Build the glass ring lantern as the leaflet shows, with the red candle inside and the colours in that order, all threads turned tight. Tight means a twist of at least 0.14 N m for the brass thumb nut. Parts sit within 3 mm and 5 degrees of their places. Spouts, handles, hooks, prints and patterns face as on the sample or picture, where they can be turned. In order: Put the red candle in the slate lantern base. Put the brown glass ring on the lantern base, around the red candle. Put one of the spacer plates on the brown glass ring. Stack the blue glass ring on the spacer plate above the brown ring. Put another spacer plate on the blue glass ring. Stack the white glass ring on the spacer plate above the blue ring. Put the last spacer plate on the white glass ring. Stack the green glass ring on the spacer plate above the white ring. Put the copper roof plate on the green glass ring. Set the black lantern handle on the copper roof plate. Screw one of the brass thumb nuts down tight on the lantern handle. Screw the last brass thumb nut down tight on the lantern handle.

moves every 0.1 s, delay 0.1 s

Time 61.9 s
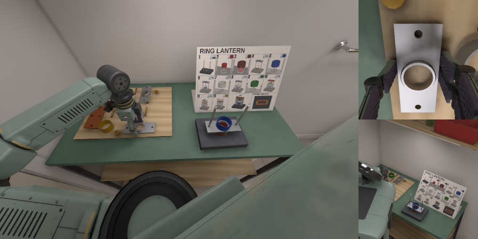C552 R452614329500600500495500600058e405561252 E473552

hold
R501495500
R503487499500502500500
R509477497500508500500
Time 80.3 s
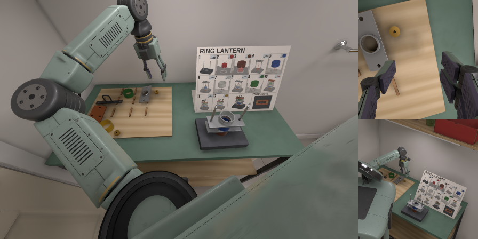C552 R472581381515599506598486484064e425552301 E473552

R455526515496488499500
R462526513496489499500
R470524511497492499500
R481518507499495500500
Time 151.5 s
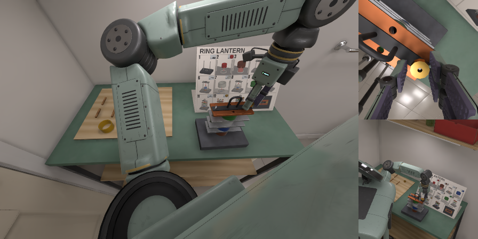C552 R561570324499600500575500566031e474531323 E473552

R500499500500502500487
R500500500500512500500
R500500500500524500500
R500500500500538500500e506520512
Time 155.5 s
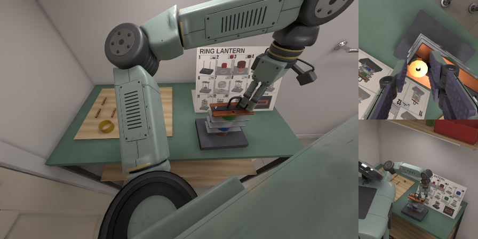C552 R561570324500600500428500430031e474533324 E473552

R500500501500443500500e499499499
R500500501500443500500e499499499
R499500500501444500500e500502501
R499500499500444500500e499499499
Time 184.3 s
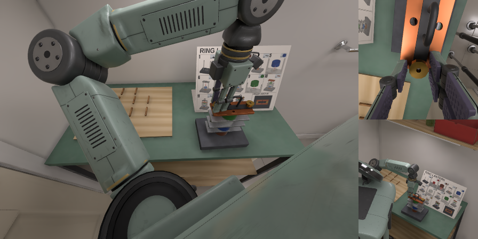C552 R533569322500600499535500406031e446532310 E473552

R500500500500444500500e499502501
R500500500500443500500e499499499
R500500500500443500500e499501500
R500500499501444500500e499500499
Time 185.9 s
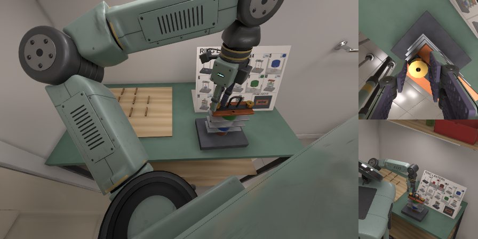C552 R532569322500600500567500574031e446530308 E473552

R500501500500540500500
R500501500500550500500
R500501500500555500500e506520515
R500501500500556500500e502507505
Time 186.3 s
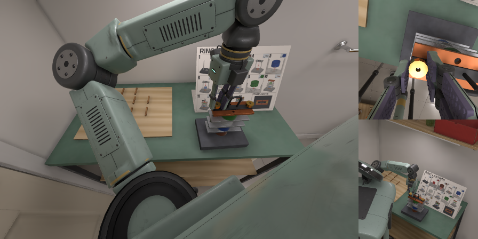C552 R532569322501600500598499521024e447539315 E473552

R500501500500555500493e500500500
R500501500500556500500e501503502
R500501500500558500500e502504503
R500501501500557500504e501501501
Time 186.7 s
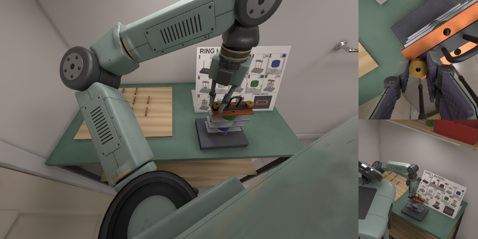C552 R532569322501600500582499442023e448541317 E473552

R500501501500556500500e500497498
R500501501500556500500e500497498
R500501500500556500500e502501501
R501501500500557500500e502503503
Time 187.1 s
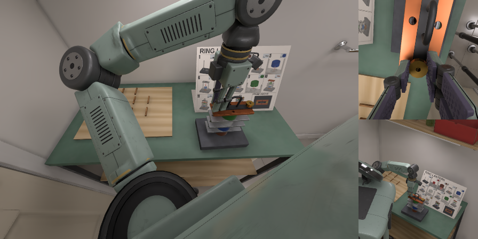C552 R532569322500600499514499401023e448541317 E473552

R501501500500557500500e502500501
R501501500500556500500e500496498
R501501500500557500500e500497498
R501501500500557500500e501501501
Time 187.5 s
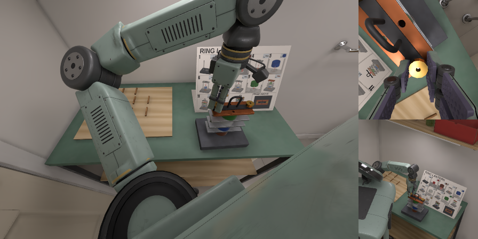C552 R533569322500600500445500416023e448541317 E473552

R501501500500557500500e501500501
R501501500500557500500e500499500
R501501500500556500500e500498499
R501501500500557500500e501500500
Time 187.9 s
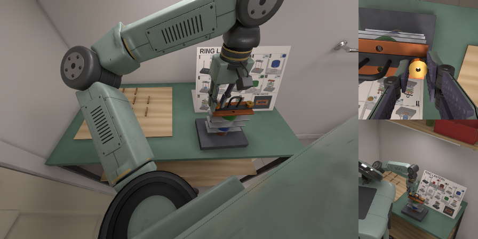C552 R533570322500600500401500484023e449541317 E473552

R501501500500556500500e501503502
R501500499500554500500e501502502
R501500499500534500500
R501500499500513500500
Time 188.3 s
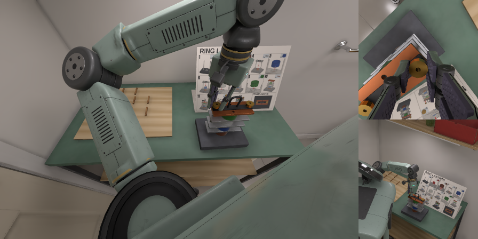C552 R532570322500600500424500565023e449542317 E473552

hold
hold
R501500500500488500510
R501500500500475500508e495483488
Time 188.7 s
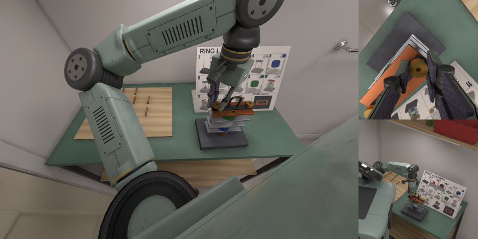C552 R532570322500600500427500568023e449542318 E473552

R501500499500460500500
R500500500500449500500
R500500500500444500500e496482485
R500500501500444500500e498496496
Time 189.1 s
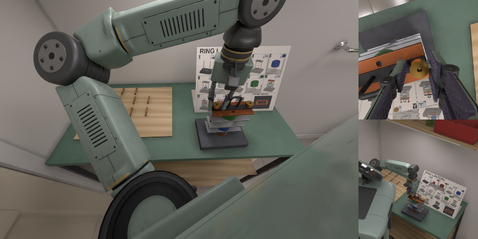C552 R533570322499600500401499512032e447533311 E473552

R500500500500445499500e499504502
R500500500501444500500e499502501
R500500500501443500500e500503502
R500500500500444500500e500500500
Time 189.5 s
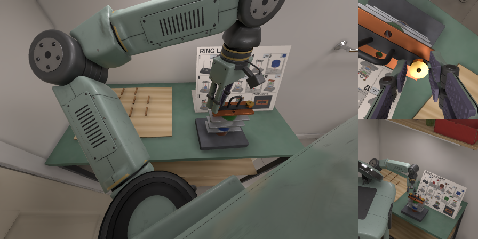C552 R533570322500600500423500436032e446532310 E473552

R500500500500443500500e499498498
R499500500500443500500e499498498
R500500500500444500500e499503501
R500500500500443500500e499502501
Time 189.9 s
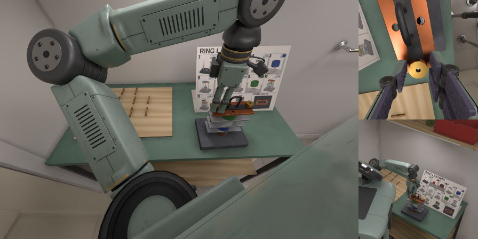C552 R533570322500600500495500400032e446532310 E473552

R500500500501443500500e500503502
R500500500501444500500e499499499
R500500500500444500500e499497497
R499500500500444500500e499498498
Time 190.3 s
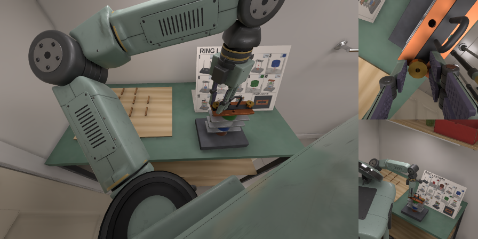C552 R533569322500600500563500422032e446532310 E473552

R500500500500443500500e500501501
R500500500500444500500e500501501
R500500499500445500500e500503502
R500500499500444500500e500500500
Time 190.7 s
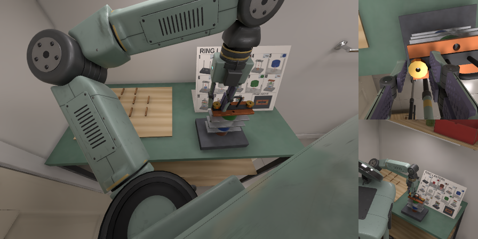C552 R532569322500600500600500503032e446532310 E473552

R500500500500443500500e500500500
R500500500500447500500e500501501
R500500500500468500500e500501501
R500500500500488500500
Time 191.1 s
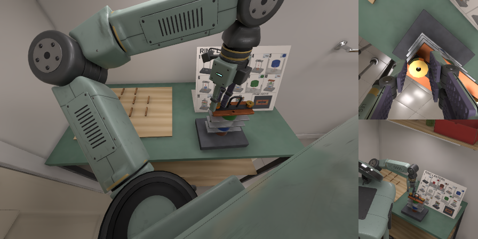C552 R532569322500600500574500568032e446532310 E473552

hold
hold
R500500500500512500487
R500500500500525500500
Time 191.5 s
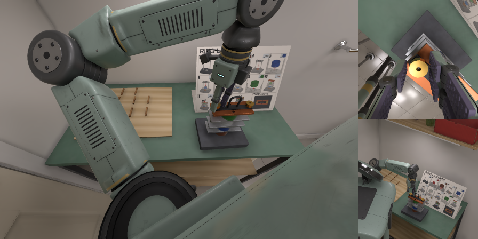C552 R532570322500600500567500574031e446532310 E473552

R500500500500539500500e507524519
R500501500500550500500e506522517
R500501501500555500500e504514510
R500501501500555500493e502506504
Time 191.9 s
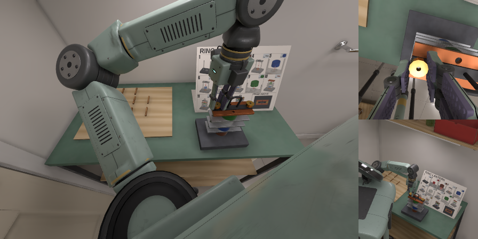C552 R532570322500600500598500522023e448540316 E473552

R500501501500557500504e500502501
R500501501500557500500e499498498
R500501501500558500500e499498498
R501501501500556500500e500502501
